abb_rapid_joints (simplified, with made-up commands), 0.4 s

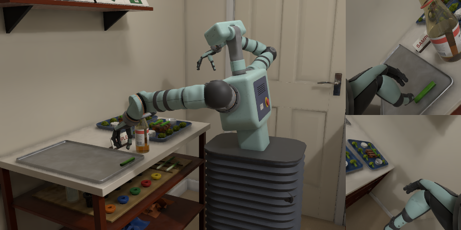R joints 98 124 -48 131 -99 95 -169, 354 -340 277, 0 0 -100, 100 0 0, 81, tips 13 -10 103, 18 89 104, 3 90 105. L joints 106 137 -107 124 108 -49 17, 359 491 78, 0 0 -100, -100 5 0, 27, tips 12 -19 104, 20 -60 105, 6 -59 105. Torso joints 194. Base. Camera -373 1492 508, 45 -86 -25, -89 -46 -2
T_ROB_R: MoveAbsJ [97.9,123.6,-48.3,131.1,-98.9,94.5,-168.7], v10, fine, tool0;
T_ROB_R: g_MoveTo 80.6;
T_ROB_R: Set_thumb [12.6,-10.3,103.3];
T_ROB_R: Set_index [17.8,89.0,104.3];
T_ROB_R: Set_middle [3.4,89.6,105.3];
T_ROB_L: MoveAbsJ [105.6,137.3,-107.3,124.3,108.0,-48.8,16.9], v10, fine, tool0;
T_ROB_L: g_MoveTo 27.5;
T_ROB_L: Set_thumb [12.3,-19.4,104.0];
T_ROB_L: Set_index [20.3,-59.9,105.3];
T_ROB_L: Set_middle [5.7,-59.1,105.0];
Set_torso [194.2];
Set_base [0.0,0.0,0.0];

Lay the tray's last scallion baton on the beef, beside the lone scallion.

T_ROB_L: MoveAbsJ [105.2,136.8,-108.0,124.8,106.5,-47.4,17.6], v10, fine, tool0;
T_ROB_L: g_MoveTo 27.6;
T_ROB_L: Set_thumb [12.2,-19.2,104.0];
T_ROB_L: Set_index [20.4,-59.5,104.6];
T_ROB_L: Set_middle [5.7,-59.2,104.9];
